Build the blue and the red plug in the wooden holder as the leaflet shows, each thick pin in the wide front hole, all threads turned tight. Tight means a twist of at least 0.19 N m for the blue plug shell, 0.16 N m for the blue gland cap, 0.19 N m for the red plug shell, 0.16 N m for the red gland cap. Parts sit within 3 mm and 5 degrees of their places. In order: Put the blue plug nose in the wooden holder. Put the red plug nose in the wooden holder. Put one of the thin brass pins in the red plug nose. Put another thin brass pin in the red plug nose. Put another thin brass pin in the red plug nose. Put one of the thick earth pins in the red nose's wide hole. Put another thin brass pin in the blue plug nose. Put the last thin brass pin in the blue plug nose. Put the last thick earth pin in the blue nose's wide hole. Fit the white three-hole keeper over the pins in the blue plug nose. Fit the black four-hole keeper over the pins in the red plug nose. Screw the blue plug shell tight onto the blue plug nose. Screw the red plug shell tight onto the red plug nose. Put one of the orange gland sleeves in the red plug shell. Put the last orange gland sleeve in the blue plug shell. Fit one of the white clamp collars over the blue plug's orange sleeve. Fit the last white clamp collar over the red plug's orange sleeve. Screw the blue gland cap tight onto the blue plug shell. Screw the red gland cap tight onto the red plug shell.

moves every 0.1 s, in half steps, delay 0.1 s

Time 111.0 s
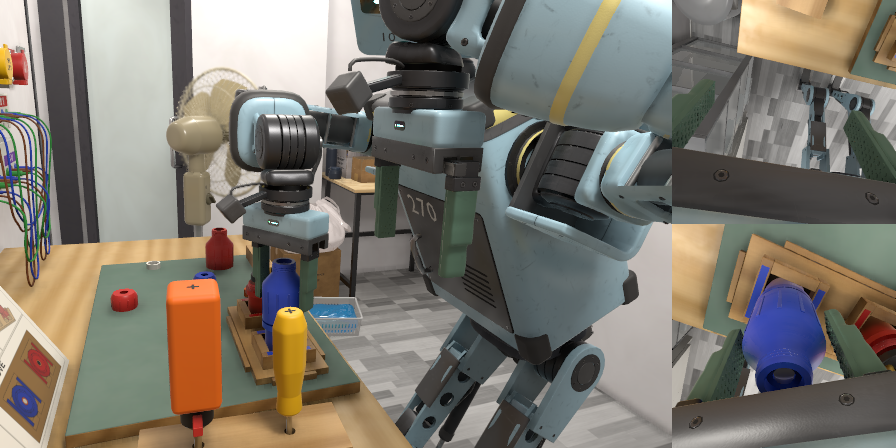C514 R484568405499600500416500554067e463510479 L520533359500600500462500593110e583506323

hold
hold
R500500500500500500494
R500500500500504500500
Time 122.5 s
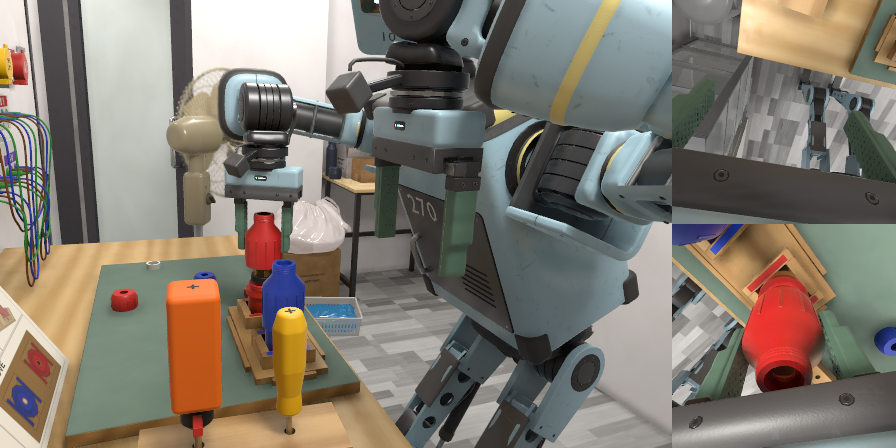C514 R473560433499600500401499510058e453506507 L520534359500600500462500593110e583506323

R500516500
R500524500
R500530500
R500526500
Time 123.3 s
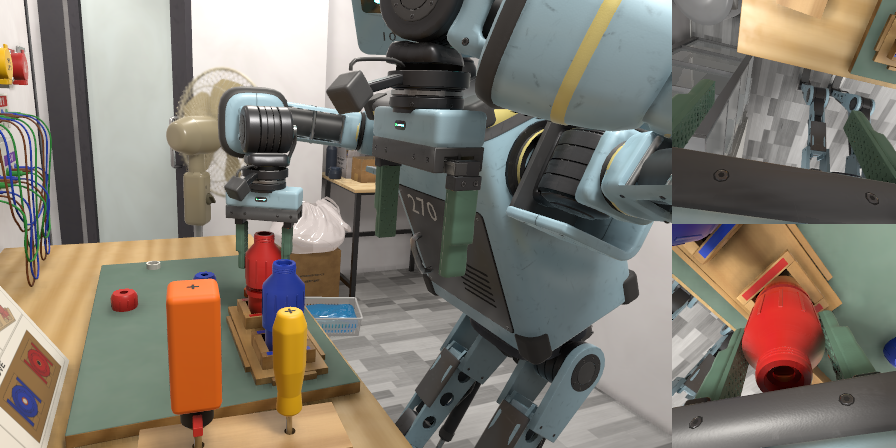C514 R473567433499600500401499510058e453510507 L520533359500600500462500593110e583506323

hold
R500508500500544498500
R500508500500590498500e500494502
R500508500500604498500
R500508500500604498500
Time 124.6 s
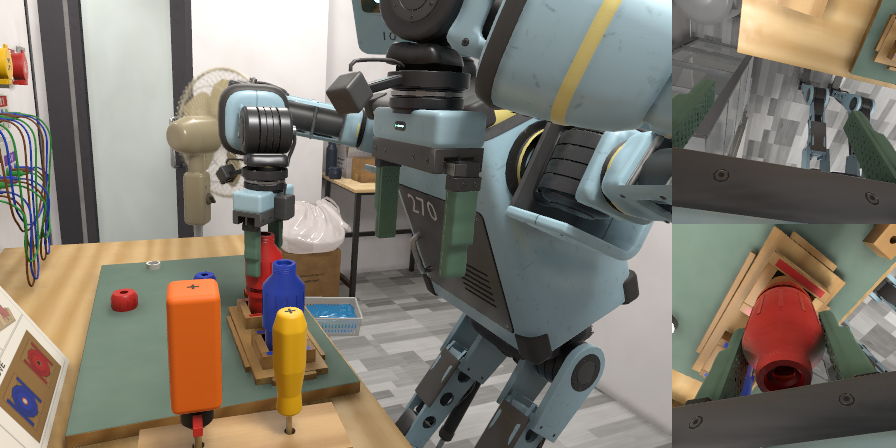C514 R473567433500600500544500590058e453506507 L520534359500600500462500593110e583506323

R498506502500606500500
R500506502502606500500
R500506502502606500500
R500506502502608500500e504482498
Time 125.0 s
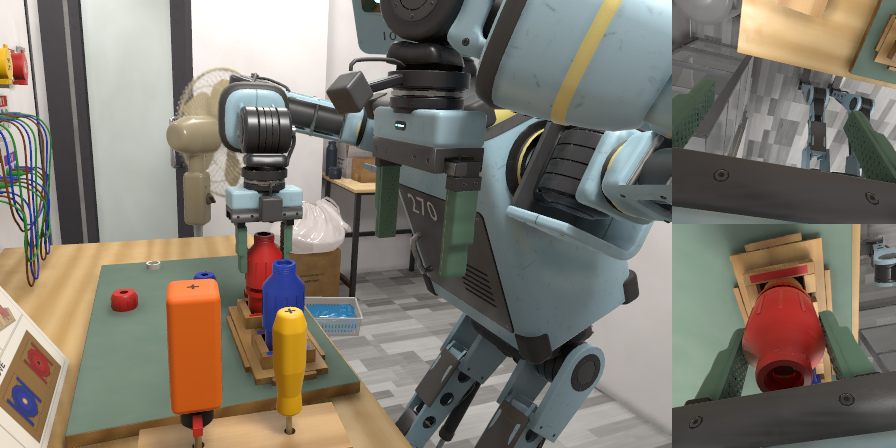C514 R473567433500600500598500522058e454503507 L520534359500600500462500593110e583506323

R500506502502606500500
R500506502502606500500
R500506502502606500500
R500504502502606500500
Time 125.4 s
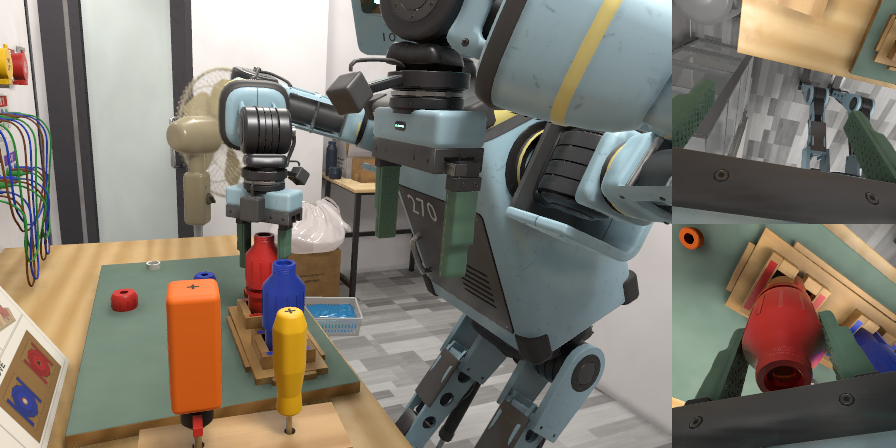C514 R473567433500600500583500445058e455499506 L520533359500600500462500593110e583506323

R500504502500606500500
R500504502500606500500e506480498
R500504502502606500500
R500504502502606500500
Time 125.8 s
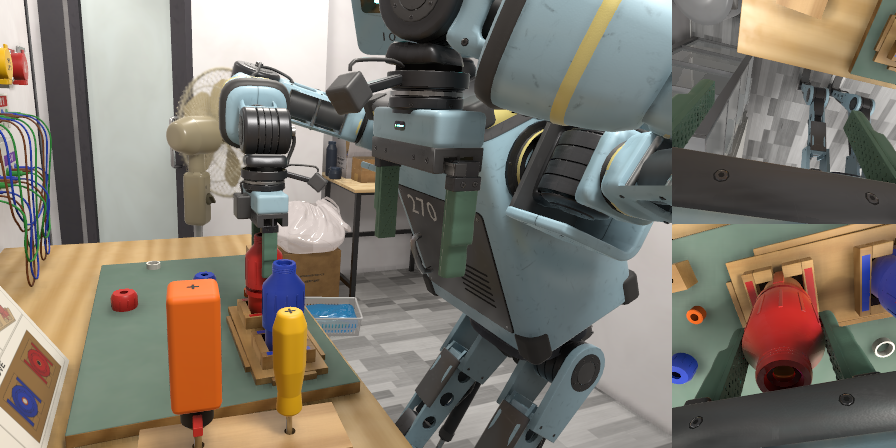C514 R473567433500600499529499404058e455497506 L520533359500600500462500593110e583506323

R500504502502606500500
R500504502502606500500e510476494
R500504502502606500500
R500504502502598500500
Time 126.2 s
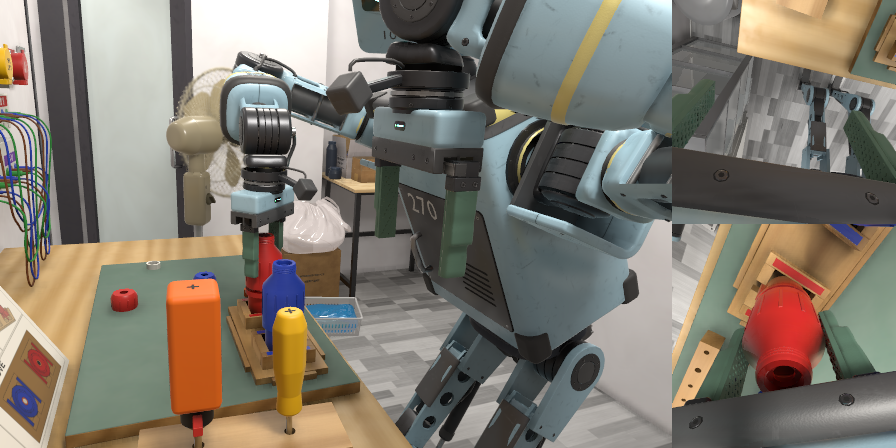C514 R473567433499600500451499413058e457492505 L520534359500600500462500593110e583506323

R500504502500562500500
R500504502500522500500
hold
hold
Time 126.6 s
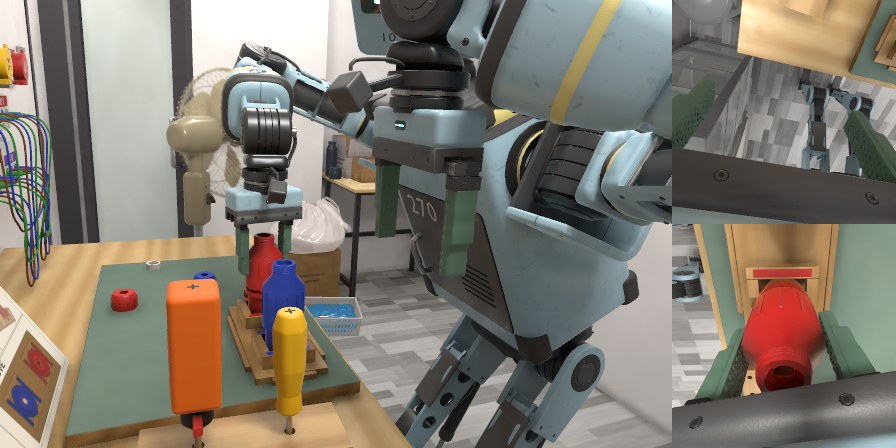C514 R473567433499600499417499445058e458490505 L520533359500600500462500593110e583506323

R500502500502500500510
R500500502502492500509
R500500500500454498500
R500500500500414498500
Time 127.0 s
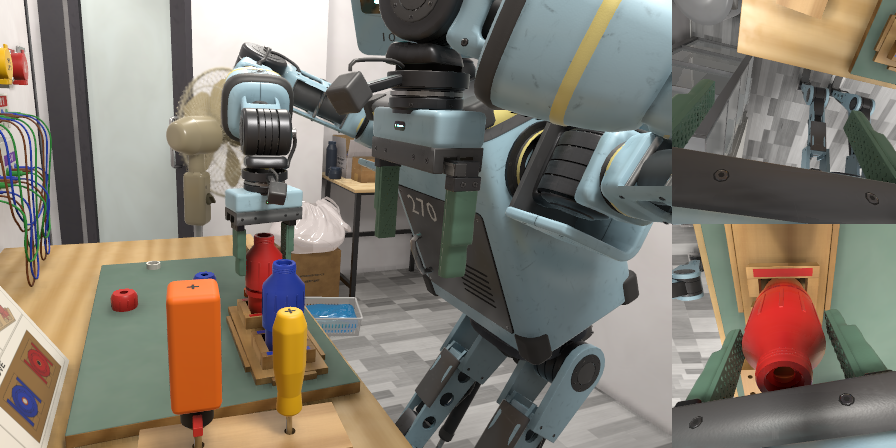C514 R473568433499600500418500443067e458490504 L520534359500600500462500593110e583507323

R500500500500398500500
R500500500498396500500e494514504
R500500500500394500500
R500500500500394500500
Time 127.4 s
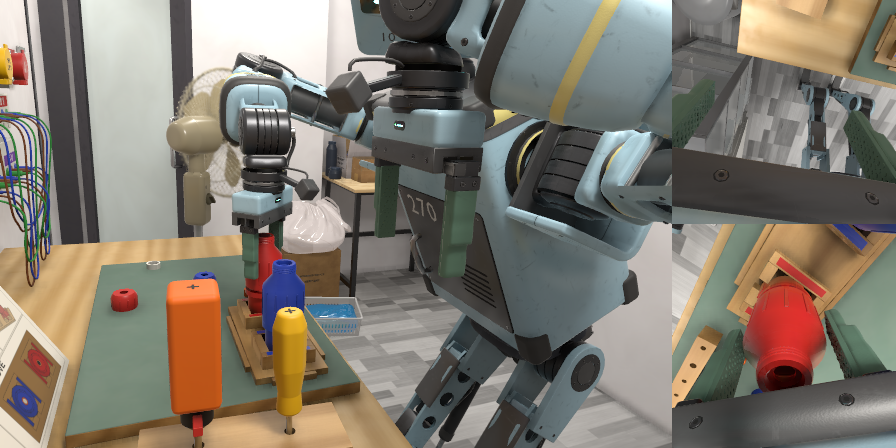C514 R473567433500600500485500401067e456495506 L520533359500600500462500593110e583506323

R500500500500394500500
R500500500500394500500
R500500500500394500500
R500500500498394500500e496512504
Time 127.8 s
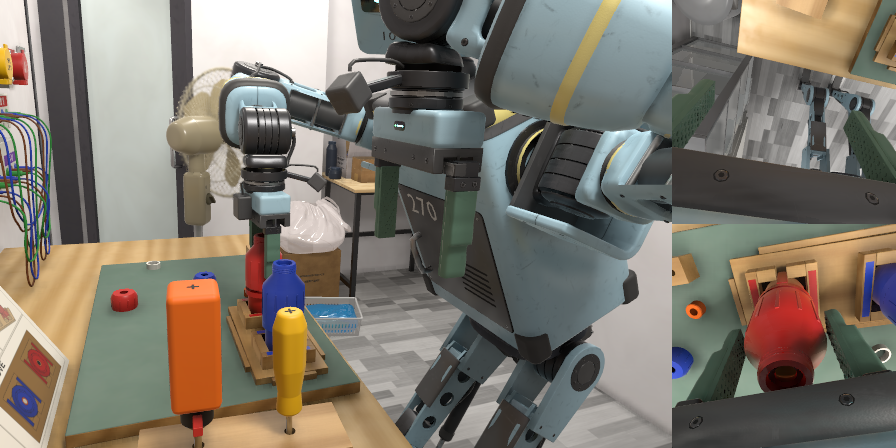C514 R473568433500600501561501421067e455499506 L520534359500600500462500593110e583506323

R500500500498394500500
R500500500500394500500
R500500500500392500500
R500500498500392500500e498512498
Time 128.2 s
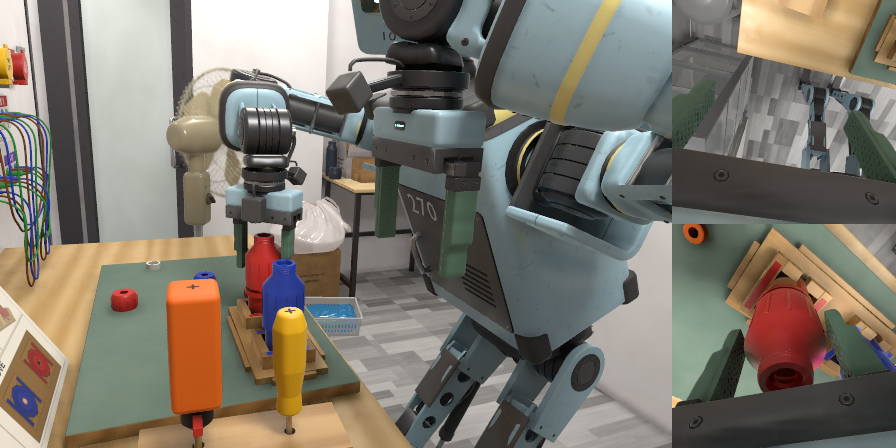C514 R473567433499600500598501479067e454502507 L520533359500600500462500593110e583506323

R500502500500396500500
R500500500500394500500
R500500500500394500500e498510500
R500500500500394500500
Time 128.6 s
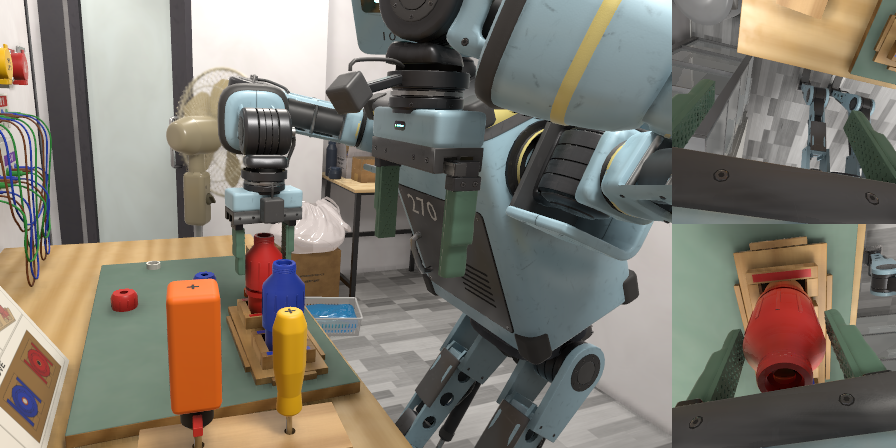C514 R473567433499600500582500557067e453505507 L520533359500600500462500593110e583506323

R502500500500394500500
R500500500500394500500
R500500500500394500500e500504498
R500502500500394500500
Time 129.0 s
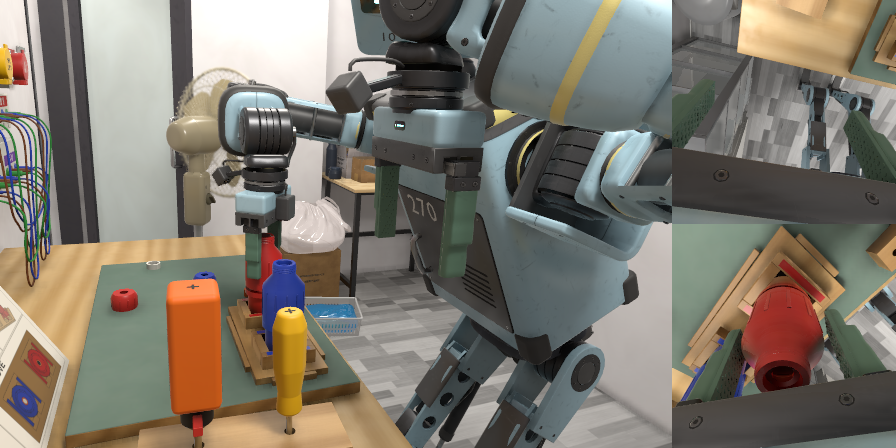C514 R473567433499600500516500599067e453507507 L520533359500600500462500593110e583506323

R500500500500394500500
R500500500500394500500
R500500500500394500500
R500502500500402500500e500504500
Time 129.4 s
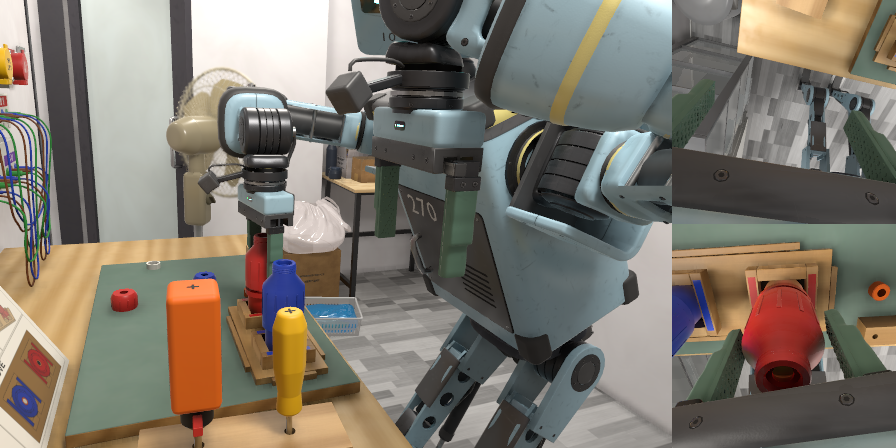C514 R473567433499600500439500579067e453509507 L520534359500600500462500593110e583506323

R500500500500440500500
R500498500500480500500
hold
R500500500500500500488
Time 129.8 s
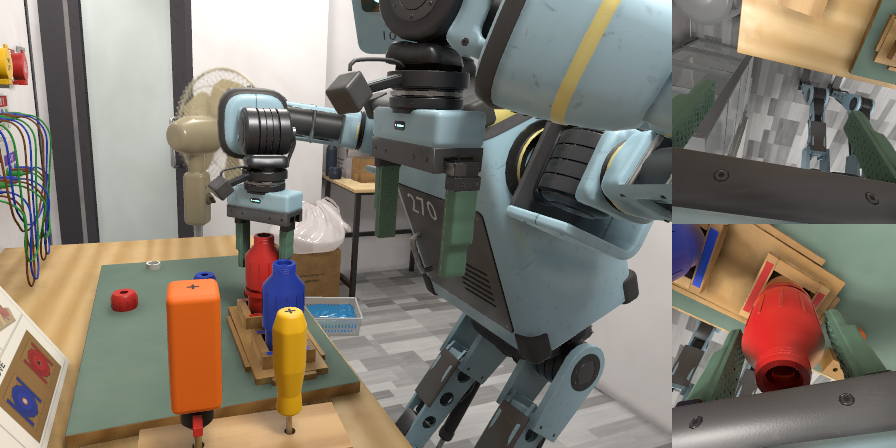C514 R473567433500600500410500543067e453510507 L520534359500600500462500593110e583506323

hold
hold
R500500500500500500495
R500500500500504500500
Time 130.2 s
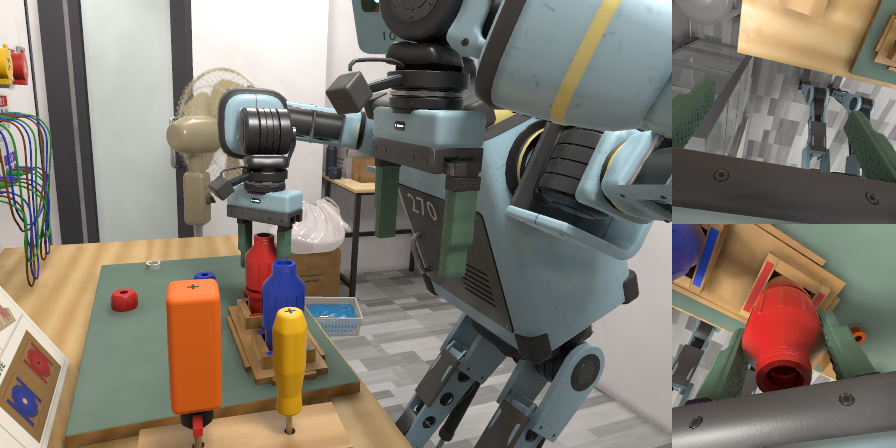C514 R473567433500600500410500543058e453510507 L520534359500600500462500593110e583506323

R500504500500516500500
R500508498500534500500
R500508498500564500500
R498508500500592500500
